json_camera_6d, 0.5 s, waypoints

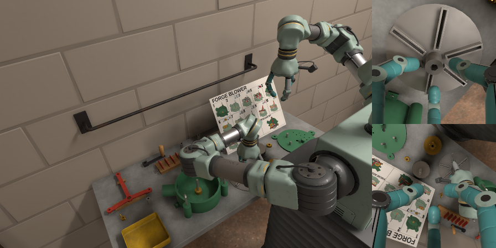R 363 -113 919, 10 80 59, -84 39 -39, 31, tips 0 -24 147, 20 12 147, -20 12 147. L 274 197 1077, 10 80 59, 99 -3 -11, 46, tips 0 31 146, 27 -15 146, -26 -15 146. Base. Camera 876, -10 -80 -59
{"right": {"position": [0.363, -0.113, 0.919], "rotation": [0.539, 0.454, -0.710, -0.836, 0.388, -0.387], "gripper": 0.031, "thumb": [0.000, -0.024, 0.147], "index": [0.020, 0.012, 0.147], "middle": [-0.020, 0.012, 0.147]}, "left": {"position": [0.274, 0.197, 1.077], "rotation": [0.071, -0.596, 0.800, 0.993, -0.035, -0.114], "gripper": 0.046, "thumb": [0.000, 0.031, 0.146], "index": [0.027, -0.015, 0.146], "middle": [-0.026, -0.015, 0.146]}, "base": [0.000, 0.000, 0.000]}

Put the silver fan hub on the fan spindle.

{"right": {"position": [0.363, -0.113, 0.919], "rotation": [0.539, 0.455, -0.709, -0.836, 0.388, -0.388], "gripper": 0.032, "thumb": [0.000, -0.024, 0.146], "index": [0.021, 0.012, 0.147], "middle": [-0.021, 0.012, 0.147]}, "left": {"position": [0.277, 0.218, 1.094], "rotation": [0.080, -0.596, 0.799, 0.992, -0.030, -0.122], "gripper": 0.046, "thumb": [0.000, 0.030, 0.146], "index": [0.027, -0.015, 0.146], "middle": [-0.026, -0.015, 0.146]}, "base": [0.000, 0.000, 0.000]}
